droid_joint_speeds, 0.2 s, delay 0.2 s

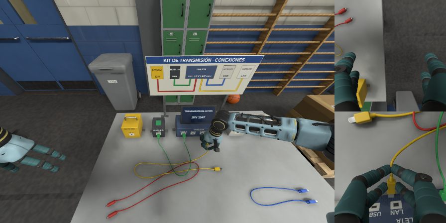R joints 88 54 -112 106 81 -67 -28, 444 -231 68, 2 0 -100, 13 99 0, 0, tips 18 -4 130, 19 7 131, -19 15 131, -19 -11 131. L joints 91 113 -80 131 96 -98 -71, 286 429 254, 0 0 -100, 0 100 0, 112, tips 19 66 131, 19 -66 131, -19 -66 131, -19 66 131. Torso joints 737. Base. Camera 134 0 640, 71 -1 -70, -1 -100 0

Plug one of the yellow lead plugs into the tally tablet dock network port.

[-0.07, -0.10, 0.04, -0.22, 0.05, 0.04, -0.15, 1.00, 0.000, 0.000, 0.000, 0.000, 0.000, 0.000, 0.000, 0.000, 0.000, 0.000, 0.000, 0.000, 0.00, 0.01, 0.00, 0.01, 0.00, 0.00, 0.00, 0.00, 0.000, 0.000, 0.000, 0.000, 0.000, 0.000, 0.000, 0.000, 0.000, 0.000, 0.000, 0.000, 0.000, 0.000, 0.000, 0.00]
